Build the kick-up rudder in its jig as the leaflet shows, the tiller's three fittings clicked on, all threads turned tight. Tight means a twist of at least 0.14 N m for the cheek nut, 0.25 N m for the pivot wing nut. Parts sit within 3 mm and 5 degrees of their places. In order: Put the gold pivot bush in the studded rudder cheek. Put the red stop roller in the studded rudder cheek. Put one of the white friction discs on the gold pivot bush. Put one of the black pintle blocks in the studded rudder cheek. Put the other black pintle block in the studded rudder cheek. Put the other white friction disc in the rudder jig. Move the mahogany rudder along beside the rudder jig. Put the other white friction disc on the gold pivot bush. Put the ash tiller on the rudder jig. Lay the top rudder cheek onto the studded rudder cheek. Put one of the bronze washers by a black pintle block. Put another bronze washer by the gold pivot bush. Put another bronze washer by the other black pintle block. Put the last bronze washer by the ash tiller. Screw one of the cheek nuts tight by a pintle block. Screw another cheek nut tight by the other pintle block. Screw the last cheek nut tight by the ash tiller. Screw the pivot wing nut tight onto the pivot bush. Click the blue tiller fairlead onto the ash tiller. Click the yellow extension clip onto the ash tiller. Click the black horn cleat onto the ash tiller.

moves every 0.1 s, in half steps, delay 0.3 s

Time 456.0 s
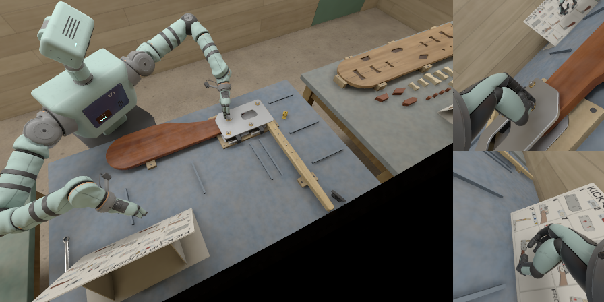C559 R414688299500600500596500472008t515524591i514555592m505536562e321659286 L492696419499594465475534591000t518463568i514456606m505464562e449637511

L531498481
L517496475i499495501
L502496471i499494501
L489496472
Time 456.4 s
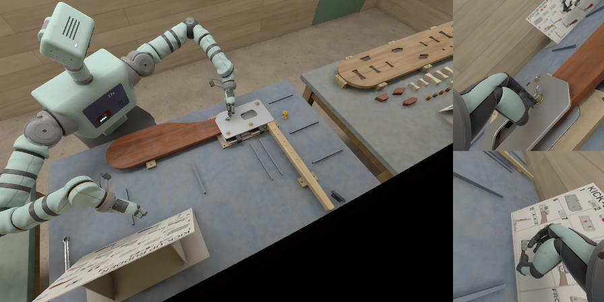C559 R414688299500600500596500472008t515524591i514555592m505536562e322659286 L499696418499594465475534591000t518463567i515461604m505464562e452644509

L477496478i499493501
L468496488i498493501
L466496498i498492501
L475496503i498493501
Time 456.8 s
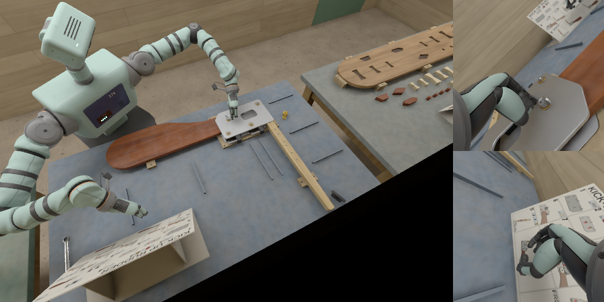C559 R414688299500600500596500472008t515524591i514555592m505536562e321659286 L498696412499594465475534591000t518463567i515461604m505464562e454646507

L486498502i499494501
Li499496500
Li499497500
Li499498500
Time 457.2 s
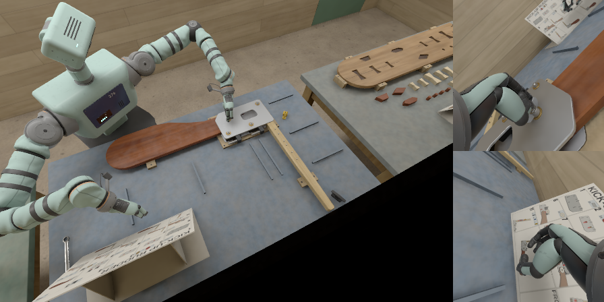C559 R414688299500600500596500472008t515524591i514555592m505536562e321659286 L494696412500594465475534591000t518463568i514455606m505464562e453643508

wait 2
L489496505i500499499
L483496510i500500499
L482498515
L483498516i500501499
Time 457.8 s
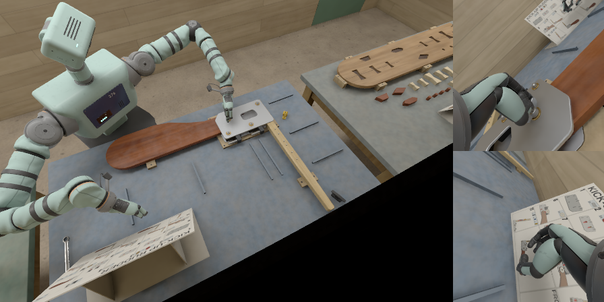C559 R414688299500600500596500472008t515524591i514555592m505536562e321659286 L494696412499594465475534591000t518463568i513454606m505464562e453643509

L485498520i500501499
L488496521i500504498
L491496524i501508498
L492498526i501511497
